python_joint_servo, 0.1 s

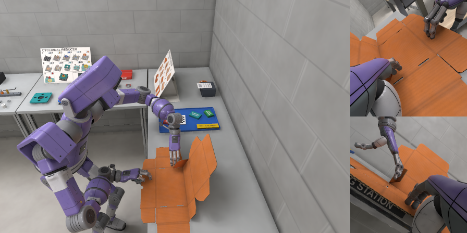R joints 63 26 -112 117 -55 -84 98, 346 57 -10, 62 24 -75, 69 27 67, 58, tips 15 10 124, 24 82 125, 6 84 125, -10 40 66. L joints 60 64 -45 104 88 -62 -44, 442 251 30, -3 8 -100, -35 93 9, 96, tips 15 36 106, 21 -130 107, 4 -130 108, -13 -130 105. Torso joints 419. Base. Camera 756 -667 1093, -24 74 -62, 95 31 0
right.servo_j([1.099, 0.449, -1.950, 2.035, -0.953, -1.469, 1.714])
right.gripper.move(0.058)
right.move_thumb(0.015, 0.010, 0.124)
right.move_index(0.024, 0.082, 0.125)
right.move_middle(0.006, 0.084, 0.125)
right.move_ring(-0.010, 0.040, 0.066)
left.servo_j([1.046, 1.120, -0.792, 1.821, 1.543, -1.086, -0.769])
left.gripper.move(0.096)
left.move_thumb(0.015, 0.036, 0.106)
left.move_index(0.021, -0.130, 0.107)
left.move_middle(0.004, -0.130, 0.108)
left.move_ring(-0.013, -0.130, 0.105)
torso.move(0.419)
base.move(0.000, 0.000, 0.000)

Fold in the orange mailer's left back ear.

right.servo_j([1.102, 0.450, -1.946, 2.035, -0.921, -1.460, 1.709])
right.gripper.move(0.043)
right.move_index(0.024, 0.081, 0.125)
right.move_middle(0.006, 0.069, 0.122)
right.move_ring(-0.010, 0.040, 0.067)
left.servo_j([1.136, 1.036, -0.847, 1.766, 1.506, -1.115, -0.734])
left.move_thumb(0.015, 0.037, 0.106)
left.move_middle(0.004, -0.131, 0.108)
left.move_ring(-0.013, -0.131, 0.105)
torso.move(0.417)
